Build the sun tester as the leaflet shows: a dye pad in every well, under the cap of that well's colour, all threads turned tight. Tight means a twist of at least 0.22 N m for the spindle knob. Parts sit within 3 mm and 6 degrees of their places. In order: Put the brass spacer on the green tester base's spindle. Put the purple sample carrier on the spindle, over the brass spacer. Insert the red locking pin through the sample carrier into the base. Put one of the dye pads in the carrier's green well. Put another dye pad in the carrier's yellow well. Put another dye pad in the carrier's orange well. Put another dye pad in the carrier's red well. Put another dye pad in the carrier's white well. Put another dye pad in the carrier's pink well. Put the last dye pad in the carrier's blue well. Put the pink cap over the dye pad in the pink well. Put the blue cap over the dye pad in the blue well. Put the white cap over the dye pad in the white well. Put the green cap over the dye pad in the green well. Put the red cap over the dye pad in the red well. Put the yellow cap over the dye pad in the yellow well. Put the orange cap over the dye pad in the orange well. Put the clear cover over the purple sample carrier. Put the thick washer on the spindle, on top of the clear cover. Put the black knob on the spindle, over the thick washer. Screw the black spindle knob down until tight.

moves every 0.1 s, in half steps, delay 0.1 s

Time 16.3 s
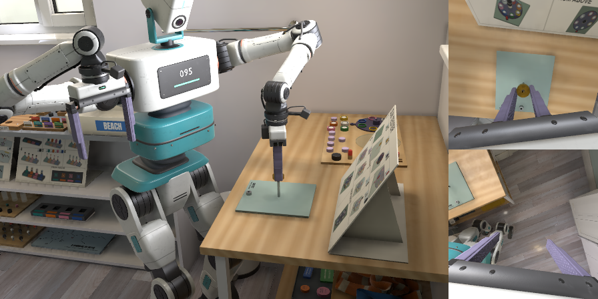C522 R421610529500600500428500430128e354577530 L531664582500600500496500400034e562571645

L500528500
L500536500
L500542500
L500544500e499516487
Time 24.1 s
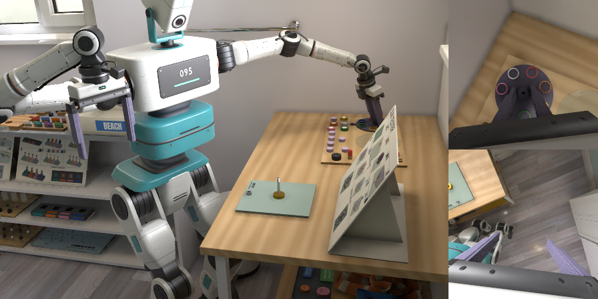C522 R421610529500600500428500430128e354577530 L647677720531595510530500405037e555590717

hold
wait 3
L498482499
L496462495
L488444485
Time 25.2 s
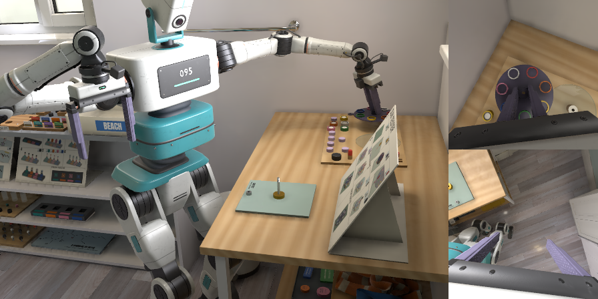C522 R421610529500600500428500430128e354576530 L642663714531595510530500405027e548591725

L438480422
L436492418
L436498415
L434502417499502502500
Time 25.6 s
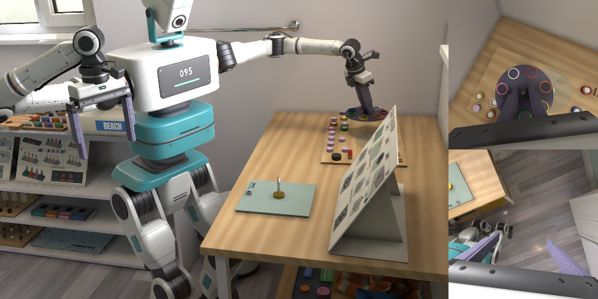C522 R421610529500600500428500430128e354576530 L629657697532594511530500405027e543593729

L433502416
L433504416
L434504414
L433502416
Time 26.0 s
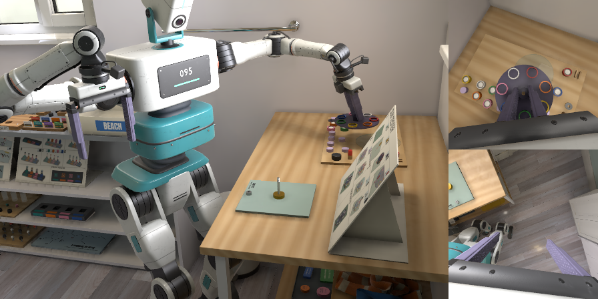C522 R421610529500600500428500430128e354576530 L613657677532594510530500404027e545591728

L434502417498502503500
L434502417
L434502417499502502500
L435500420
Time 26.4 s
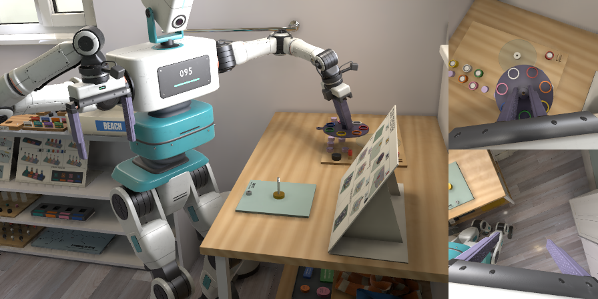C522 R421610529500600500428500430128e354576530 L600657661532594509529500404027e549589723

Re499500502 L436500418e541478443
L436500418e543472433
L436498418
L435500420
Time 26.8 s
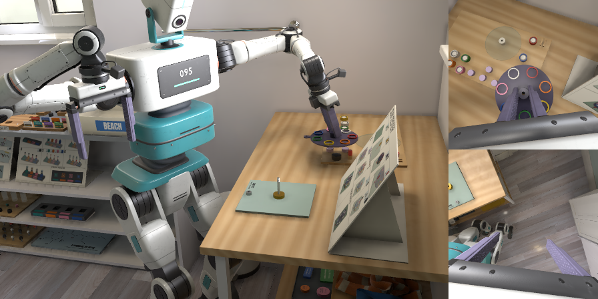C522 R421610529500600500428500430128e354576530 L584657640532594510528500404027e561583706

L438500419499502502500
L436500418e529478404
L436500418e523480398
L438498419500502500500e515484395
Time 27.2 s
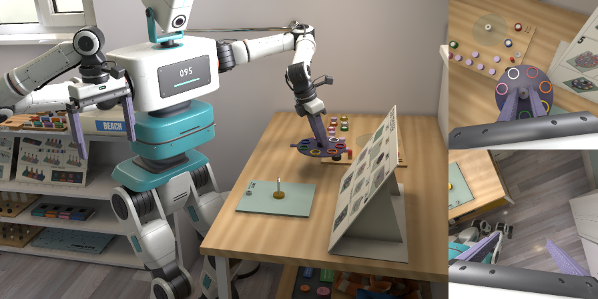C522 R421610529500600500428500430128e354576530 L571657624531595509528500404027e567580690

L437500421e506488392
L442498424e499492399
L446498432e494494413
L457500446
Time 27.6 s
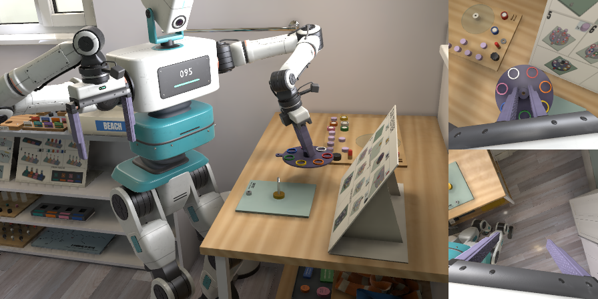C522 R421610529500600500428500430128e354576530 L558657607532594510527501404027e568577666

L467500459
L480498473
L488498485
hold
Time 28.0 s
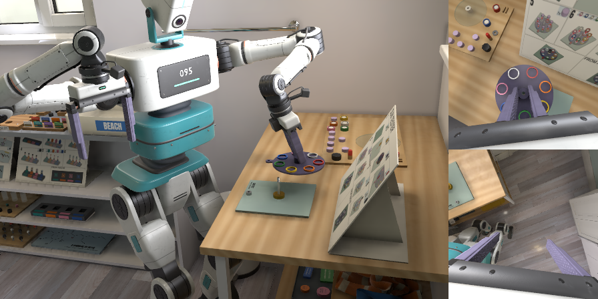C522 R421610529500600500428500430128e354576530 L550657597531595509527500404027e566577653

hold
hold
L500500500
hold
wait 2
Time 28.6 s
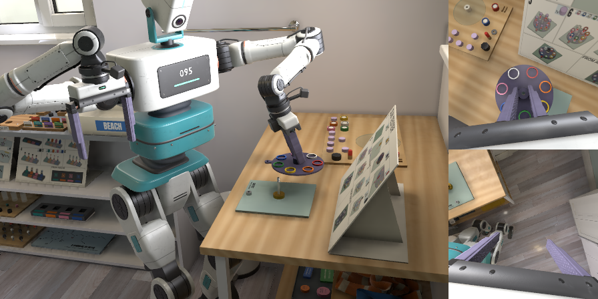C522 R421610529500600500428500430128e354576530 L549657596531595509527500404027e566577653

L491500492
L480500483
L468500472
L459502464
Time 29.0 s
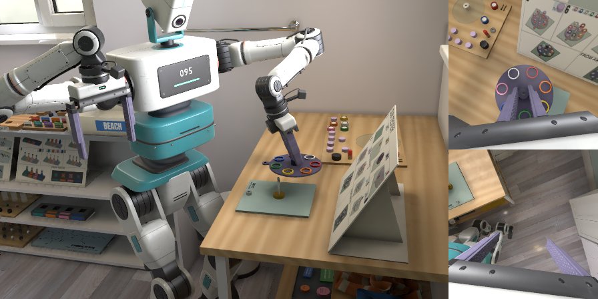C522 R421610529500600500428500430128e354576530 L547657594531595509527500404027e566577650

L452502460
L451502459
L459504464
L470504473499502502500
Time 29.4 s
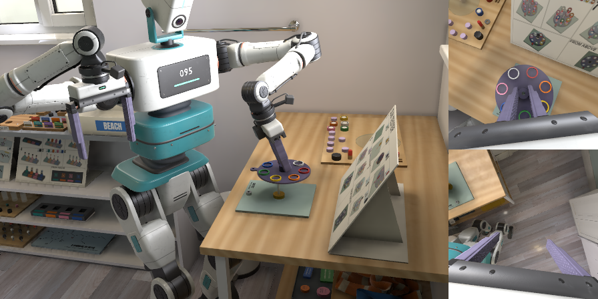C522 R421610529500600500428500430128e354576530 L536658585531594509527501404027e561578638

L484504485
L493504493
L497504498
L500504500
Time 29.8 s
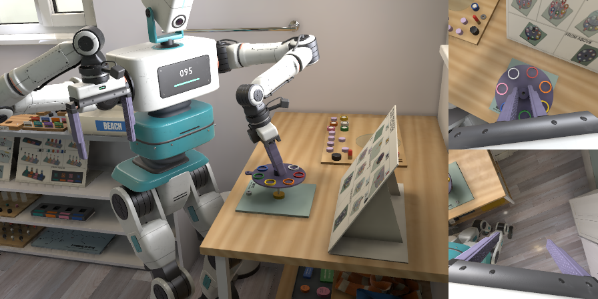C522 R421610529500600500428500430128e354576530 L533659582531595509526500404027e559579633

L500504500
L500506500
L500506500
L500508500
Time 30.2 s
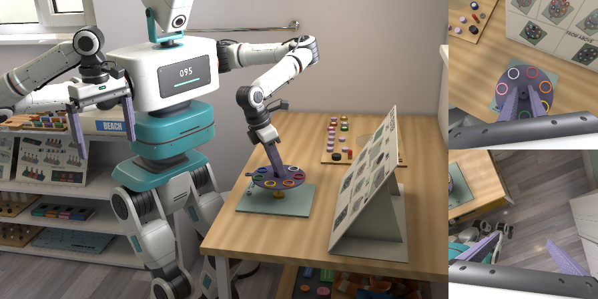C522 R421610529500600500428500430128e354576530 L533661582531595509526500404027e559580633

L500512500
L500516500
L500522500
L500528500
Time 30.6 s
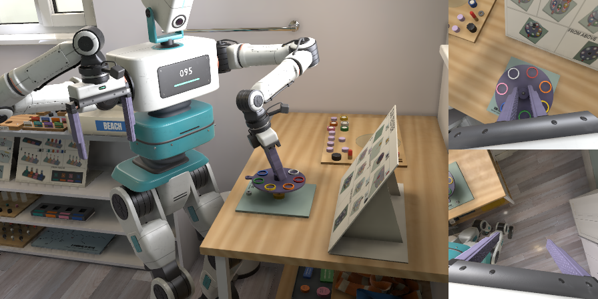C522 R421610529500600500428500430128e354576530 L533664582531595509526500404027e559581632

L500536500e497514493
L500552500500500500500e499522494
L502550501500500500490e497524493
L500524500
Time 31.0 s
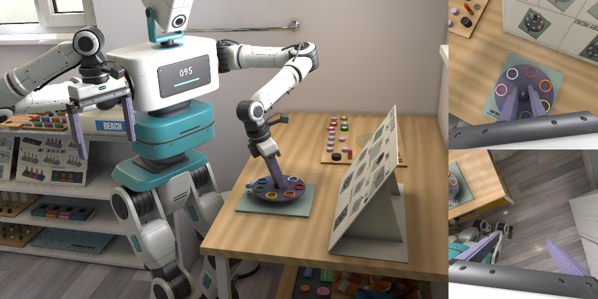C522 R421610529500600500428500430128e354577530 L533673582531595509526501404026e558586631

L500512500
L500508500
hold
hold
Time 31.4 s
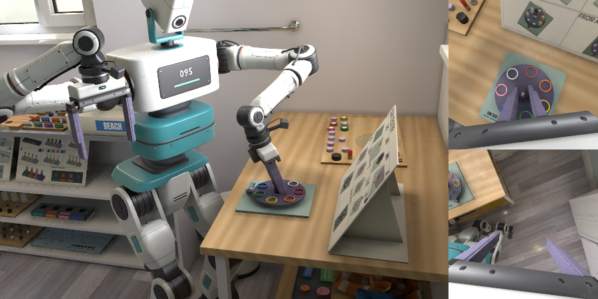C522 R421610529500600500428500430128e354576530 L533675582531595509526500403026e558587631

hold
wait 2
L500480500
L500458500
L500438500
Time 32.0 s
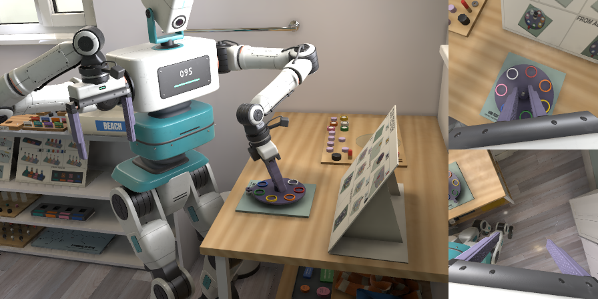C522 R421610529500600500428500430128e354576530 L533672582531595509526500403026e558586631

L502422501
L507408504
L515406514
L538428534500504500500
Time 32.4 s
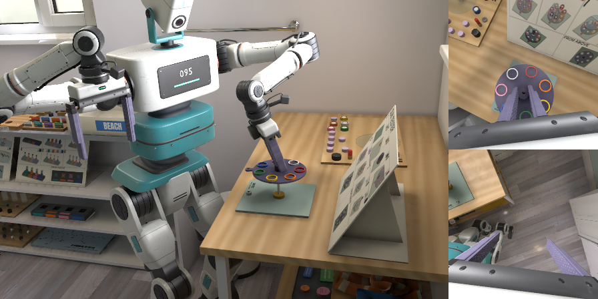C522 R421610529500600500428500430128e354576530 L534651584531595508526500403026e559574636

L561460553500506500500
L564502556502504501500
L553534546503504499500
L532548528
